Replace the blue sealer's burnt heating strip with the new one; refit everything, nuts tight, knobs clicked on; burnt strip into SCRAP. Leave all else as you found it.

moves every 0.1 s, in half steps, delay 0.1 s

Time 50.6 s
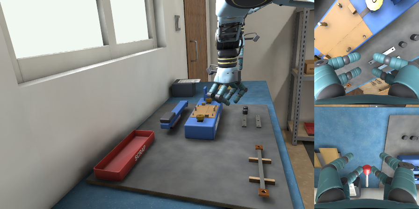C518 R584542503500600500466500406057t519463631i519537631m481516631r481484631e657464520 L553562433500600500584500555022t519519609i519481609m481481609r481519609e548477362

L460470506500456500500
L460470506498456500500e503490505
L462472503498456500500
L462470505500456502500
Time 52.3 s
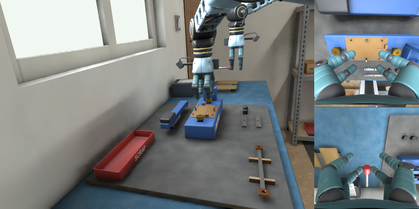C518 R584542503500600500466500406057t519463631i519537631m481516631r481484631e657464520 L535554435500600500534500594062t518540624i519462623m481462623r481539623e548475362

Li500467487m500467487r500533487
Lt500515490i500484490m500484490r500516490
hold
Lt500502499i500500499m500499499r500501499
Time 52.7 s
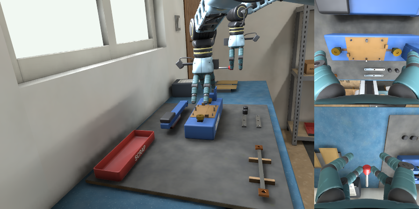C518 R584542503500600500466500406057t519463631i519537631m481516631r481484631e657464520 L535554435500600500534500594112t518591616i519408615m481408615r481592615e548475362

L504504499t500487508i500513508m500513508r500487508
L504508499t500487508
L504514499i500513508m500512507
L502516501t500490506i500511507m500511507r500489506
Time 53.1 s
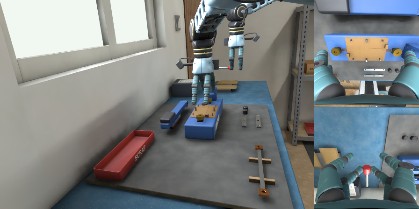C518 R584542503500600500466500406057t519463631i519537631m481516631r481484631e657464520 L535554435500600500534500594112t518583621i519416620m481415619r481586619e548475362

L502516501t500498502i500504503m500503502r500497502
L502514500t500491504i500513506m500513506r500487506
L504514499t500496502i500503502m500505503r500496503
L504516499t500497502
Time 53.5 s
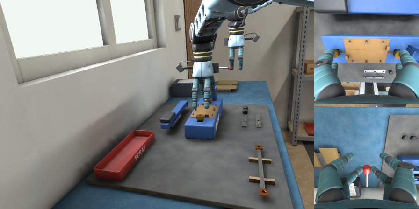C518 R584542503500600500466500406057t519463631i519537631m481516631r481484631e657464520 L535557435500600500534500594112t518576625i519425626m481424625r481577624e548476363

L504518499t500502499i500499500m500499500r500501500
L502520500t500493503i500515505m500513505r500487505
L502524500t500501500i500501500m500501500r500499500
L504528499t500494503i500510504m500510504r500489504
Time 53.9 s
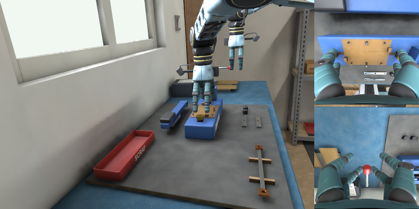C518 R584542503500600500466500406057t519463631i519537631m481516631r481484631e657464520 L535560435500600500534500594112t518572627i519430628m481429628r481572627e548477364

L504524499t500503499i500492497m500494497r500505498
Lm500494498
Lm500493498
Lm500497499r500503499
